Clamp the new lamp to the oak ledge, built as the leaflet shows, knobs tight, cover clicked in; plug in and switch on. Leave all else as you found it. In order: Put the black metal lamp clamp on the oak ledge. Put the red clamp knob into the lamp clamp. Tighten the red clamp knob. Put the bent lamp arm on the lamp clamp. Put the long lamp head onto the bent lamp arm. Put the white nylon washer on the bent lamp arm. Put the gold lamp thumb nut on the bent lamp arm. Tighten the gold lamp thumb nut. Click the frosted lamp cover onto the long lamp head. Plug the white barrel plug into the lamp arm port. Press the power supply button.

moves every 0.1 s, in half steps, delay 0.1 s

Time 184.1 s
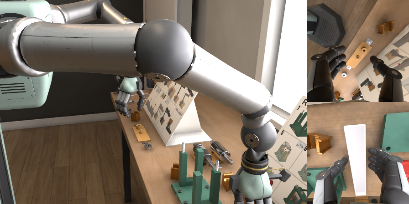C521 R554634399500600500525500403052t500465645i523534647m500534647r477534647e498521369 L473613537500600501572500569061t500540645i523462646m500462646r477462646e437514593

Ri500501500
Rt500502500i500498500m500498500r500498500
Rt500505500i500495500m500495500r500495500
Rm500495500r500495500
Rt500505500i500495500m500495500r500495500
Rt500505500i500496500m500495500r500495500
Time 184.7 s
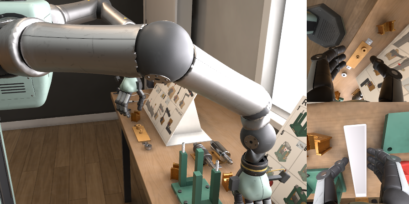C521 R554634399500600500525500403046t500467645i523530647m500531647r477531647e498521369 L473613537500600501572500569061t500540645i523462646m500462646r477462646e437514593

Rt500504499i500498500m500498500r500498500
Rt500510497i500495499m500496499r500496499
Rt500517495i500492498m500493498r500493498
Rt500517495i500491498m500492498r500492498
Rt500518495i500489498m500490498r500490498
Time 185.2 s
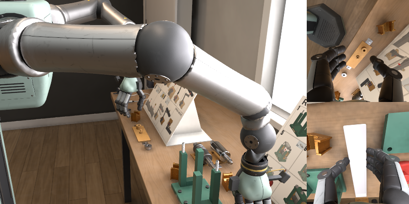C521 R554634399500600500525500403040t500471645i523528647m500528647r477528647e498521369 L473613537500600501572500569061t500540645i523462646m500462646r477462646e437514593

hold
Rt500517495
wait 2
R498470498 L515500480488492498500
R499442496502500500500 L532500460476482495500
R499432496504502501500 L537496455473478494500
R499436496508502501500 L533492452471478494500
R503442494518504500500 L531490452471480494500
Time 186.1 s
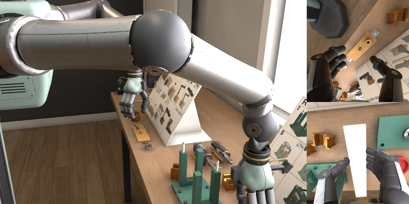C521 R554624399500600501524501403040t500471645i523528647m500528647r477528647e496516366 L479613529503599487564508576061t500540645i523462646m500462646r477462646e436517594

R505448491526506502500 L531488454471480494500
R506454489532506502500 L529484453471478494500
R510456489538508501500 L527482453471478494500e484514510
R508458489540508500500 L524480455471480494500
R508458489539508497500 L526478455471482494500
